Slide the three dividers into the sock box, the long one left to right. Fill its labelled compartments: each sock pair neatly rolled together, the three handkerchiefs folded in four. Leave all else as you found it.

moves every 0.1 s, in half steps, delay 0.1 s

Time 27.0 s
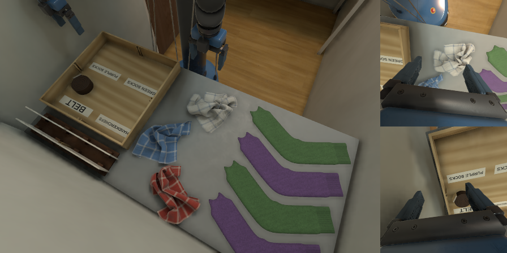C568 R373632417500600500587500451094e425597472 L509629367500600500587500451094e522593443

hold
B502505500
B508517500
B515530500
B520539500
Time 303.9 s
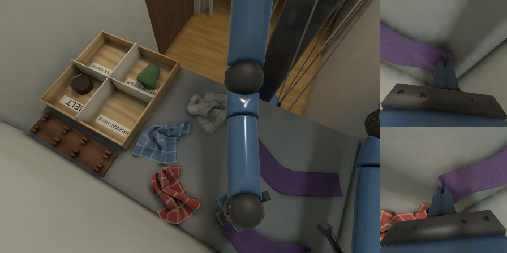C568 R523667246496600496555499416003e530600328 L582668213498599490600502496004e611600293

hold
hold
hold
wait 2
R502478504495500501500 L502476504495502501500
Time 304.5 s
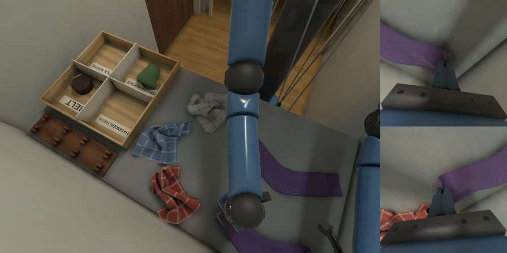C568 R523667246496600496555499416003e530600328 L582668213498599490600502496004e611600293

R506454510490500506500 L507452508491502504500
R510446519490500506500 L511446518491500504500
R512450523492500507500 L513448521493498505500
R514456524492500507500 L515454525493500505500
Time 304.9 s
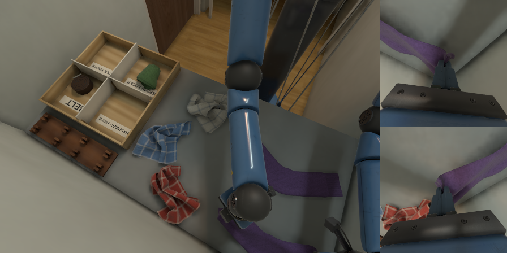C568 R524658248493599489555495417003e532608335 L583658215495599484600504495004e615608300

R514460527492500507500 L517460526493500505500
R519464532493500505500 L519464532493500505500
R522466538493500505500 L522466538493500505500
R524466546493500505500 L525468545491500504500
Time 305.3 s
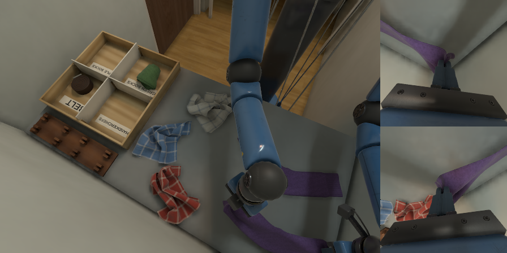C568 R528650255488598483555492417003e535614343 L587649221491597478600508495004e619615308

R528470551493500505500 L528470551491502504500
R528478551493502505500 L528476551493502505500
R528486548494502503500 L526486547494500503500
R525492545495500501500 L525494545496500502500
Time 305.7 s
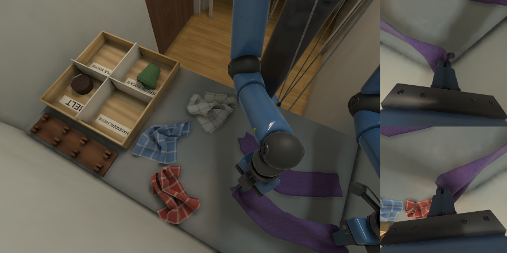C568 R534644266485596476555489417003e538620354 L593643232488595471599511494004e624621320

R523498544496500502500 L523498544496500502500
R521502547 L521500544
R519502548497500501500 L519502543497500501500
R519502543497500501500 L515502541
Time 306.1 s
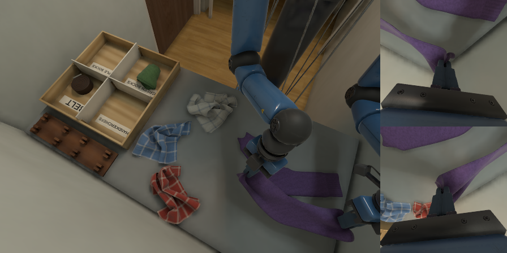C568 R539643276483595474555487418003e539624363 L598643242486594469599512493004e627625330

R516502540497500501500 L515502539497502501500
R512502530497500501500 L512502530496502502500
R509502524499502502500 L510504522
R507504516 L508506514
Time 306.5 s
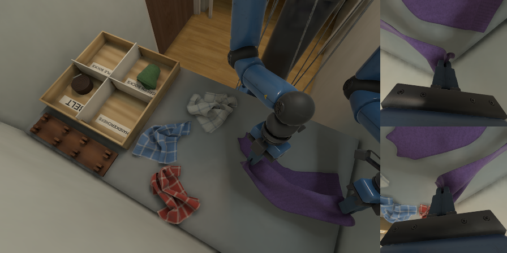C568 R542644284483594471555485418003e539626370 L601644250485593466599513492004e630627337

R507508511 L506506510503500499500
R507510508503500499500 L504510509
R505512507504500498500 L505512507504500498500
R503514506 L503514506504500498500
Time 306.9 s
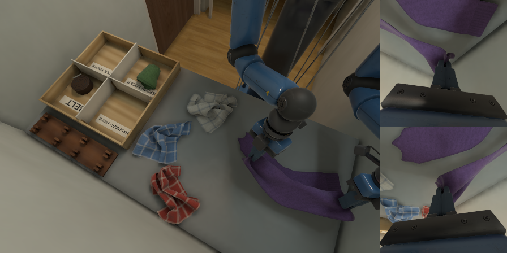C568 R544645286482595473555487417003e539626372 L603646252485594468599513492004e630628339

R501516505504500498500 L503514506503500499500
R501516505 L501516505503500499500
R501516503501500498500 L502516504
R502510501501500498500 L502510501501500498500
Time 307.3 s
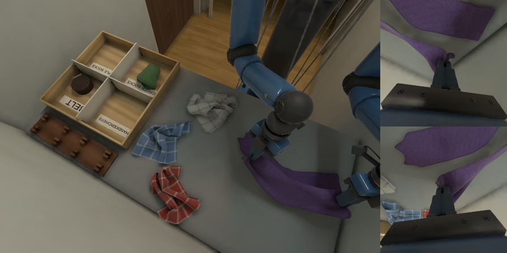C568 R544649287484595475555488417003e539627373 L603649253486594470599512493004e631628340

hold
hold
hold
hold
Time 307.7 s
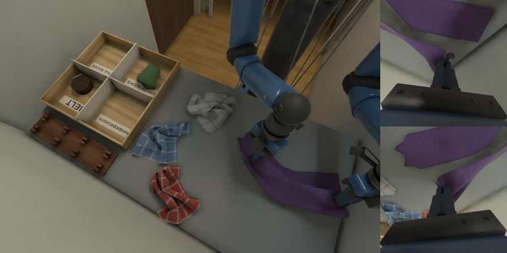C568 R544650287484596476555488417003e539626373 L603650253487595470599511493004e631628340

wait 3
R501500503
R504506509 L505506507502500501500
R507512516503500499500 L509512517503500499500
R511516518 L510516519
R511516518503498499500 L508516518503500499500
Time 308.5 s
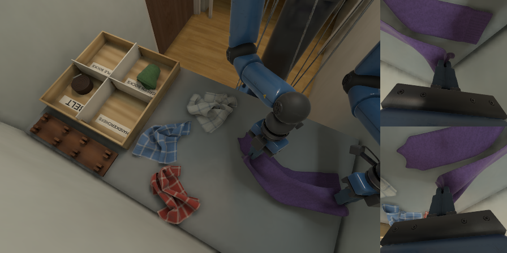C568 R545652289485596477554489417003e538627375 L605652255487595471599511493004e632628343

R509516517 L509516517
R509516517503500499500 L509516517503500499500
R509518517 L509518517
R508518514502500497500 L510518515503500499500
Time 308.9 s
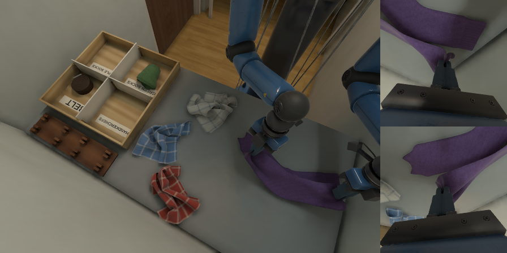C568 R547656293485596478555490417003e538628379 L606655259488596473599511493004e633629347

R508518514504500498500 L508518514504500498500
R507518516505500499500 L508518514505500496500
R508518514505500496500 L508520514506500497500
R508518514505500496500 L508520514505500499500
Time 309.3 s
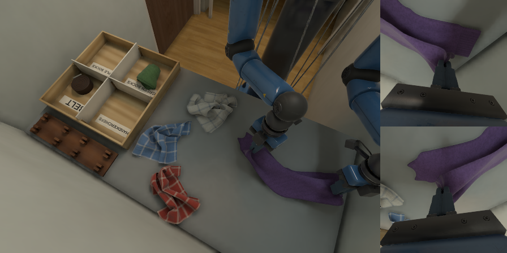C568 R549660296487597481555491417003e538628381 L608660262490597476599509494004e633629349

R506520513506500497500 L506518513504500498500
R507520511506500497500 L506518513505500496500
R507518511505500496500 L506520513506500497500
R506520513506500497500 L506520510506500497500
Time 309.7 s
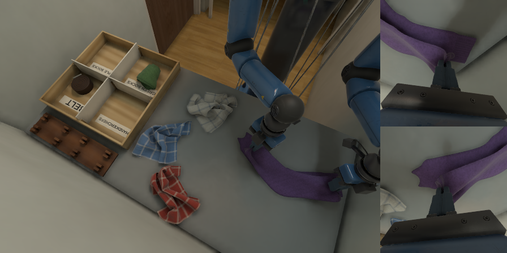C568 R551664299489598485554493416003e537628382 L610664265492598480600507494004e634629351

R505520512506500497500 L506518510506500497500
R506520510506500497500 L506518510507500495500
R505518507506500497500 L507520508507500495500
R503516506506500497500 L503518506506500497500
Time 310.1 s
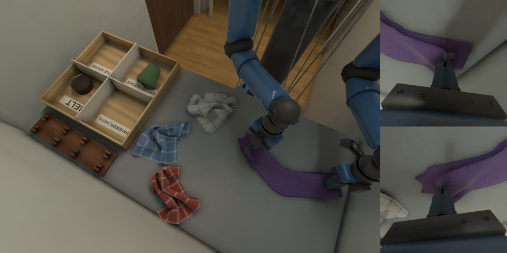C568 R552669301492599490554496416003e537628382 L611668267495599485600504495004e634629351

R503516506505500496500 L503516506506500497500
R503516506505500496500 L503514506505500496500
R502512504506500497500 L502512504504500498500
R502512504506500497500 L502512504505500499500
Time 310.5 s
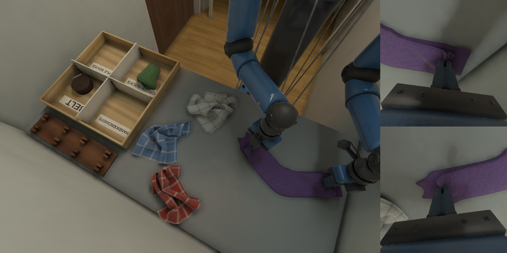C568 R553672303495600494554498416003e537628382 L612672268497599490600502495004e634629350

R502512504505500496500 L501510503506500497500
R501510503504500498500 L501510503505500496500
R500504500503500499500
R500500500
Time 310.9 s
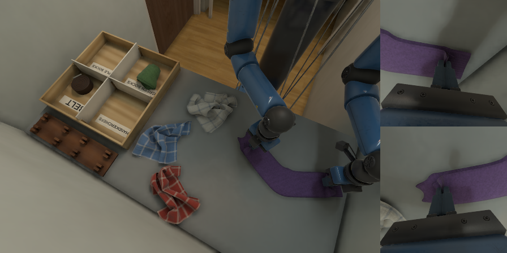C568 R553675303497600498554500416003e537628381 L612674269499600493600500495004e633629349

hold
hold
R502502501 L501502503
R502504504503500499500 L502506504503500499500
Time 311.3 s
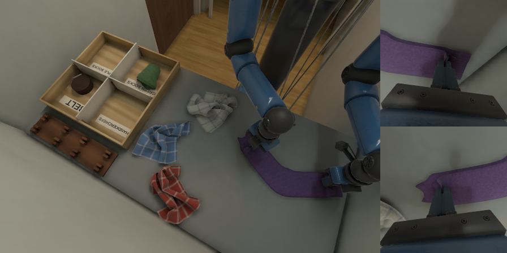C568 R553675303497600498554500416003e537628381 L612675269499600493600500495004e633629349

R504504505 L504506505
R504504505501500498500 L504504505
R502502504501500498500
hold
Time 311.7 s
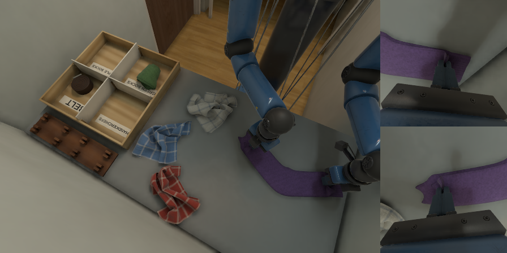C568 R554676304498600500554501416003e537628381 L613676270500600494600500495004e633629350

hold
R500500500
L500502500
R500504500 L500504500
R500508500 L500508500
hold
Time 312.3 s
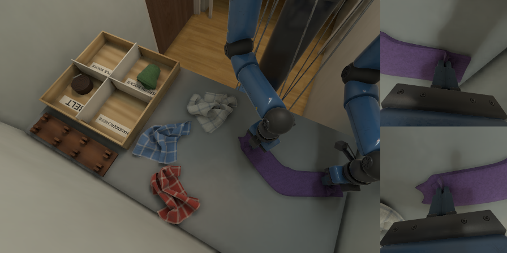C568 R554676304498600500554501416003e537628381 L613676270500600494600500495004e633629350

R500504500500500500510 L499504502501500498510
R500502500
L500504500
hold
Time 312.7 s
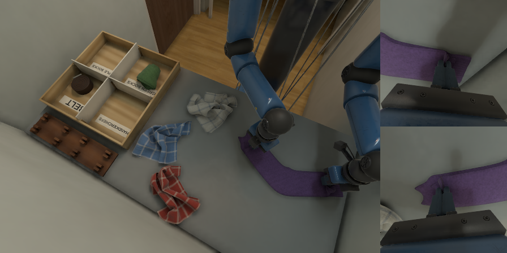C568 R554677304498600500554501416013e537628381 L613676270501600495600499495010e633629349

R499502502500500500508 L502502501500500500508
R498502503 L504502500
R497502505500500500510 L507502500500500500509
R495502509 L509502501
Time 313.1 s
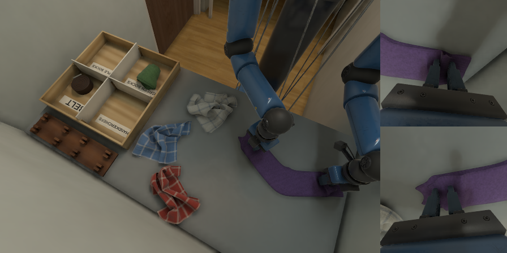C568 R553677305498600500554501416027e537628382 L613677270501600495600499495027e633629350

R495500509502500501509 L510502499500500500509
R494502510 L512502500
R495502509500500500500 L510502499
R493500508 L510502499
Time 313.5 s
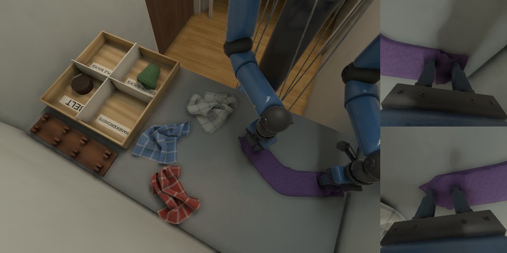C568 R552677307498600500554501416039e536628384 L616677270500600495600499495039e634629350

R493502508 L510502499
R497502505
R499500502500500500497 L504502500
R499502502500500500496
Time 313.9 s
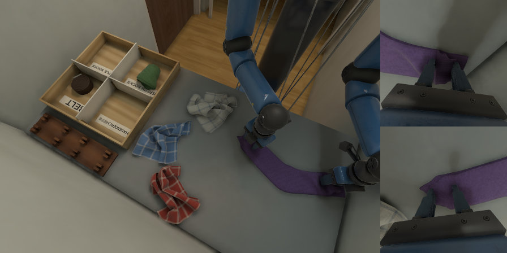C568 R552677308498600500554501416039e536629385 L617677270500600495600500495039e634629350

R500502500502500501490 L502502501500500500500
R500500500502500501509
hold
hold
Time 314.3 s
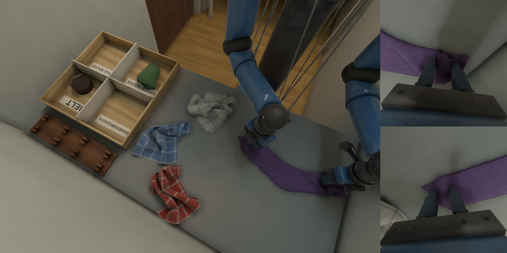C568 R552677308498600500554501416030e536629385 L617677270500600495600500495039e634629350

hold
hold
hold
R500488500 L502486501
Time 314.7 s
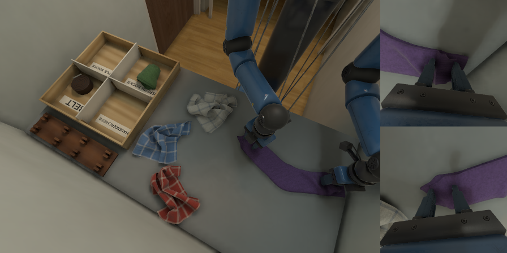C568 R552677308498600500554501416038e536629385 L617677270500600494600500495039e634629350

R500476500 L502472501
R500470500 L500466500
R500468500 L500468500
R500468500 L498470499
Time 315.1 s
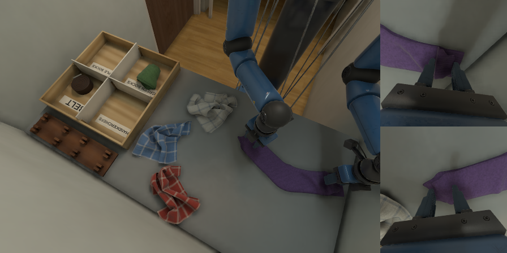C568 R551671308498600500554501416038e536628384 L617670270500600494600500495039e634629349

R498470499 L498474499500502500500
R487470499495494504500 L492478502500510500500
R472468500492490509500 L481480505497518501500
R455468502492488509500 L467480509497520501500
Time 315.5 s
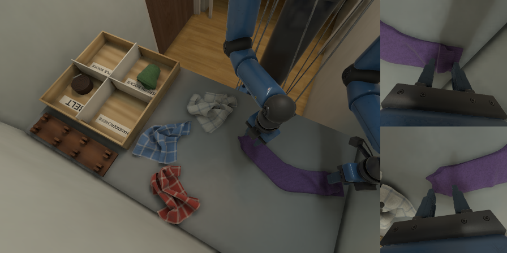C568 R548664308494600497558501418038e536629384 L615665270499600493599500488039e633629349

R438466503492486509500 L455482513497520501500
R424468504491486511500 L444484516497522501500
R416470505490488510500 L440488521497522501500
R415476506490488510500 L441490522497522501500
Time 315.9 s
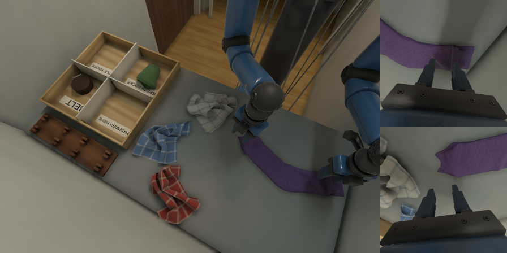C568 R533657308488599489566499424038e535629389 L603661274498600491596499472039e633629349

R418480506491486511500 L445492524497520501500
R423486506495486509500 L450496527499522502500
R426490508498488503500 L452500528501522503500
R426492508499488502500 L453500529501522503500
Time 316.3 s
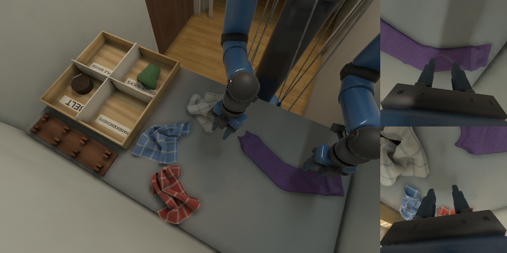C568 R515653310485597483573499432038e534629392 L592661279496599491590499456039e632629350

R425492510499488502500 L452500530500524500500
R422494510499488502500 L453500533500524500500
R421494512499488502500 L452500535500522500500
R420496514499488502500 L454500536502522501500
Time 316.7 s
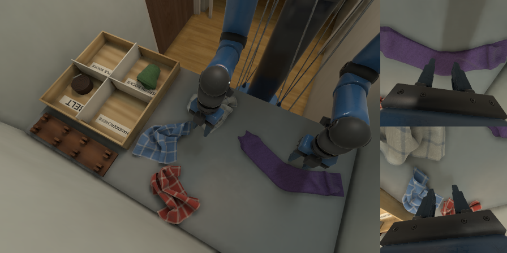C568 R498652312486597481579499439038e533629391 L582661287495599491581499441039e632629351

R426498512499490502500 L457500535502520501500
R452498507499494502500 L474500522500512500500
hold
R500500500
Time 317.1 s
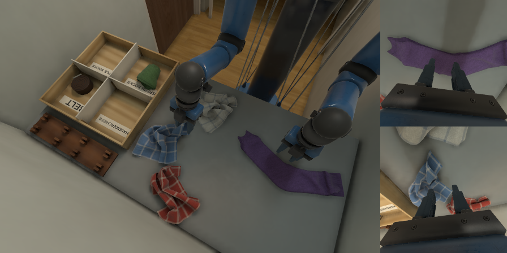C568 R487652314487597480582499443038e531629389 L575661291494600492575499434039e631629351

L502498501
hold
hold
L470506520501506498500
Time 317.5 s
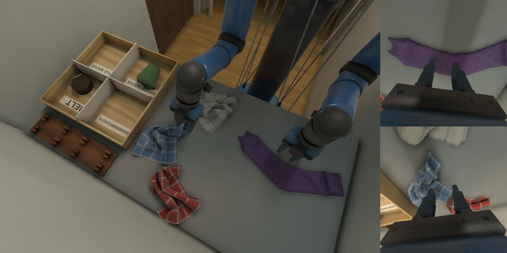C568 R488652314487597480582499443038e531629389 L576660291494600492575499434039e631629351

L442512540502510497500
L434512547502512497500
L438512543504512498500
L443514539505512496500
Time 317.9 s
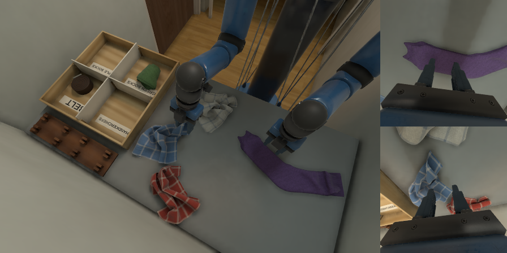C568 R488652314487597480582499443038e531629389 L563663300496600494569498428039e626628349

L449516535505512496500
L460514530502512497500
L468516523502512497500
L477516516504512498500
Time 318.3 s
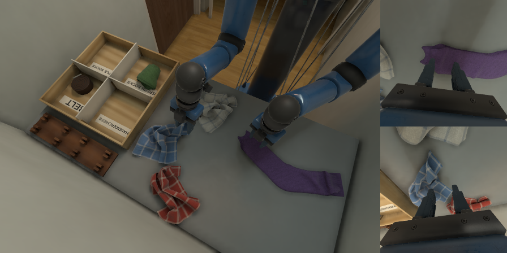C568 R488652314487597480582499443038e531629389 L553667307500600496562497422039e621628347

L487516511504512498500
L495518504
L499520502501502498500
L500522500
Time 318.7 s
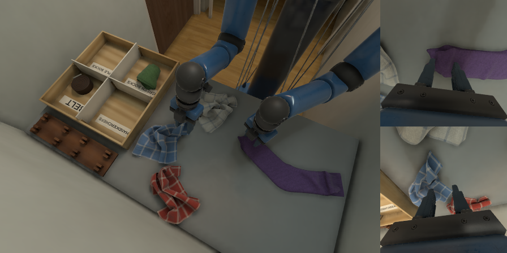C568 R488652314487597480582499443038e531629389 L551671309501600498558498418039e620627347

L500522500
L502522501
L500520500
L500514500
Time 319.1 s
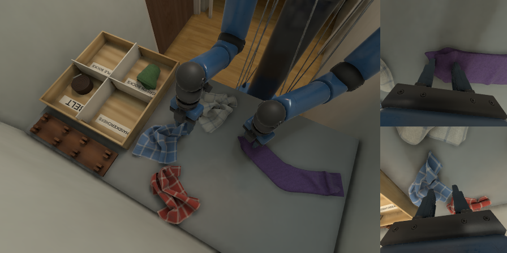C568 R488652314487597480582499443038e531629389 L551676309502600498558498418039e620627347

L500504500
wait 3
L500502500
L500504500
L500506500
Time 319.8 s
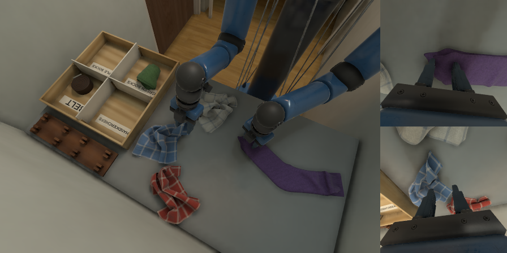C568 R488652314487597480582499443038e531629389 L551677308501600498558498418039e620628347

L500506500500500500491
L504506498
L506506494500500500490
L508504491500500500490
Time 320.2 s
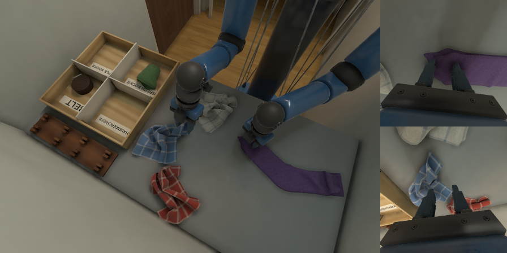C568 R488652314487597480582499443038e531629389 L552677308501600498558498418030e621628347

L508506491500500500490
L507506492500500500490
L507506492500500500490
L508506491500500500492
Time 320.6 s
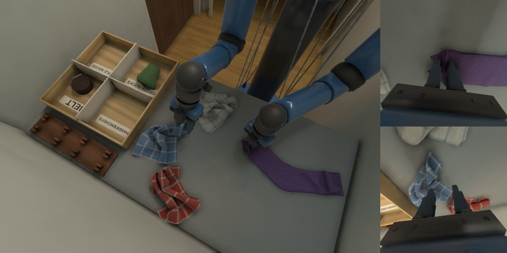C568 R488652314487597480582499443038e531629389 L553677306501600498558497418012e621628347

L507504492500500500495
L506506494501500498495
hold
hold
